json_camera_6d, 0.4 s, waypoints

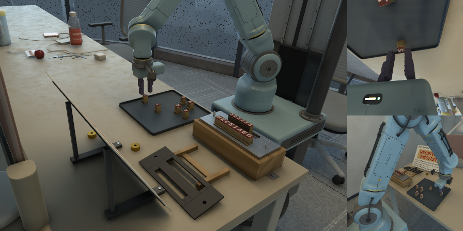R -106 -86 972, -4 87 49, -81 26 -53, 23. Camera 1211, 5 -87 -49
{"arm": {"position": [-0.106, -0.086, 0.972], "rotation": [0.588, 0.417, -0.693, -0.808, 0.259, -0.529], "gripper": 0.023}}

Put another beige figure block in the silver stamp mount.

{"arm": {"position": [-0.105, -0.066, 0.985], "rotation": [0.588, 0.416, -0.694, -0.808, 0.260, -0.529], "gripper": 0.023}}
